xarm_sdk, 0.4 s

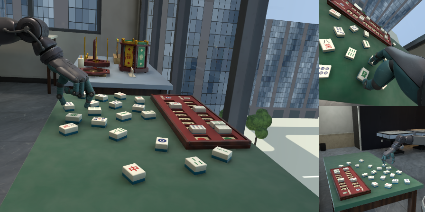R 771 55 64, 0 1 -100, 100 -4 0, 57, tips 15 11 122, 24 84 123, 6 83 123, -8 32 78, -19 32 71. Base. Camera 993 -741 306, 4 96 -28, 100 -2 9
arm.set_servo_cartesian([771.0, 54.6, 64.3, -179.9, -0.6, 87.7])
arm.set_gripper_position(524)
arm.move_thumb(15.0, 11.1, 121.9)
arm.move_index(23.7, 83.6, 123.2)
arm.move_middle(6.4, 83.5, 123.2)
arm.move_ring(-8.3, 31.7, 78.4)
arm.move_little(-18.5, 32.4, 70.9)
base.move(0.0, 0.0, 0.0)

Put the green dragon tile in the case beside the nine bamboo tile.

arm.set_servo_cartesian([765.3, 52.4, 29.1, -179.9, -0.5, 87.2])
arm.set_gripper_position(341)
arm.move_thumb(15.1, 23.0, 121.9)
arm.move_index(23.7, 73.7, 123.2)
arm.move_middle(6.4, 73.9, 123.2)
arm.move_ring(-8.3, 31.7, 78.1)
arm.move_little(-18.3, 32.5, 71.3)
base.move(-0.1, -0.1, 0.0)
